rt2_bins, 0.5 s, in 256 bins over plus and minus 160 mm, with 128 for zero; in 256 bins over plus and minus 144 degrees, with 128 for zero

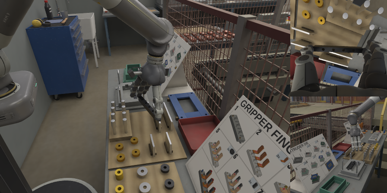R 577 -113 978, -18 0 -98, -7 100 1, 152, tips 0 -91 176, 30 94 176, 0 87 179, -30 104 173. Base. Camera 340 -745 1427, 29 80 -53, 93 -36 -4

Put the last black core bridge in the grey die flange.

0 128 140 139 128 128 128 21 128 128 128 128 128 128 128 128 128 128 121 132 128 128 128
